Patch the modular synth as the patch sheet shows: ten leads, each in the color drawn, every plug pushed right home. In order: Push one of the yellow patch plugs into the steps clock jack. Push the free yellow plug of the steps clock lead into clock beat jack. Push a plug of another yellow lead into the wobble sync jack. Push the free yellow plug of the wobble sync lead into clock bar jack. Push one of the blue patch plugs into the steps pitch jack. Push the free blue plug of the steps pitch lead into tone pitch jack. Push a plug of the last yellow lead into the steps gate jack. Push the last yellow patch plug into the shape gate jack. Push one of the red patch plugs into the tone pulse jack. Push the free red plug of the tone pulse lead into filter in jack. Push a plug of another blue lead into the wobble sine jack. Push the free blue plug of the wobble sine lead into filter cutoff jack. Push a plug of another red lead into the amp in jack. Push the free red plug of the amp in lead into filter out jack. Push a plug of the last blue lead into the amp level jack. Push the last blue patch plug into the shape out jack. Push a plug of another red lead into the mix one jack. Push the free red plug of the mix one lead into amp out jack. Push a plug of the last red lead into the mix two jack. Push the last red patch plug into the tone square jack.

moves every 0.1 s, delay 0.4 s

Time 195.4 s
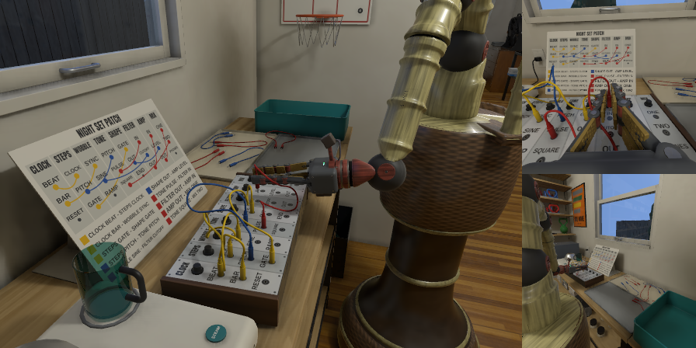C525 R500591439403508523523499597008e600496467

hold
R500498500
hold
hold
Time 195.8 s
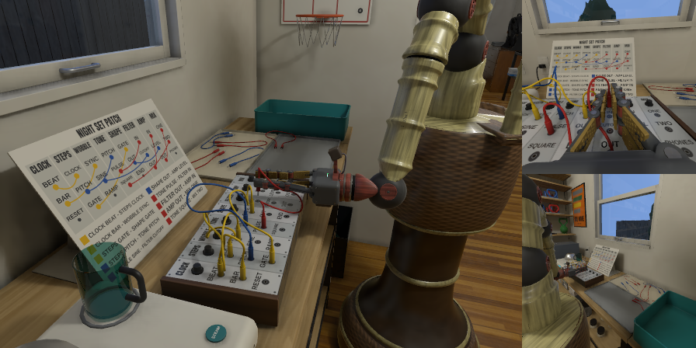C525 R501593440403503522522499597008e600500466

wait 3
R501493501
R502484502
R503468503498500496500
R504455505497500490500
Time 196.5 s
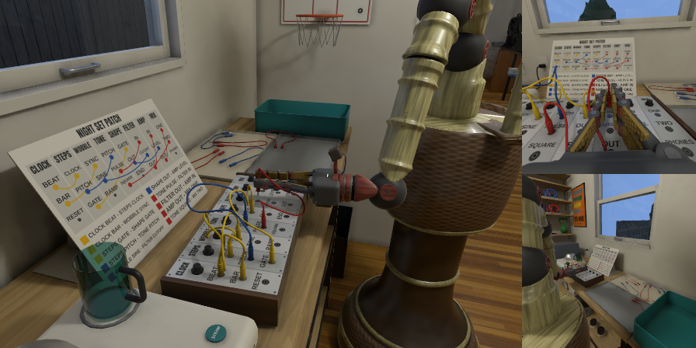C525 R501593439403503522522499597008e600500466

R503449506495501479500
R503453506493501469500
R502456505491501464500
R502458504491501463500
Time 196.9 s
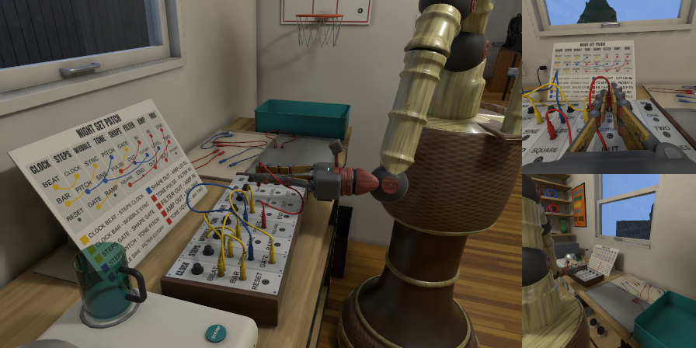C525 R501588440403505522522499598008e602494468

R501461502491500466500
R500464501492500470500
R500468502493500472500
R499468503493500473500
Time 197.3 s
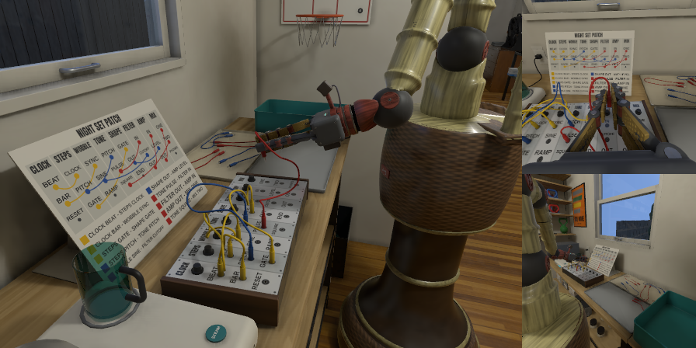C525 R502567442414548520522499598008e610456486

R499468504493500473500
R499466504493500473500
R499463504493500474500
R499465503494499478500
